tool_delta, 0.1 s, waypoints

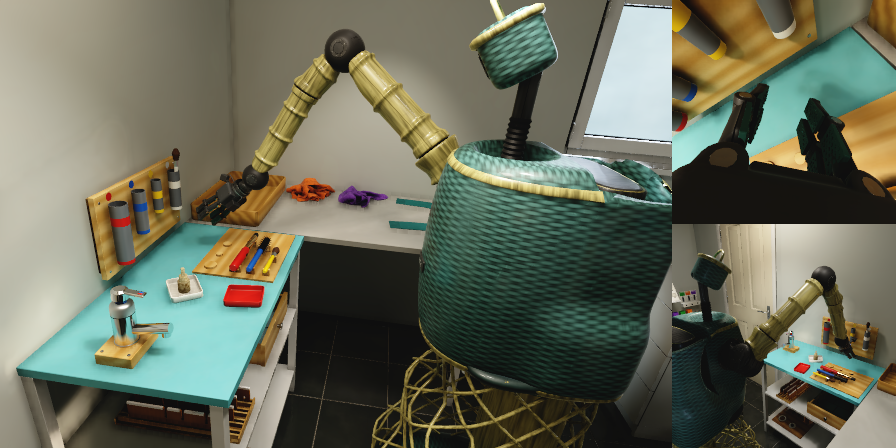R -404 589 1347, -73 67 9, 57 54 62, 50. Base. Camera 731, 3 40 91, 100 -7 0

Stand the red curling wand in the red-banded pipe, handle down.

R495531486489467532500 B500500500
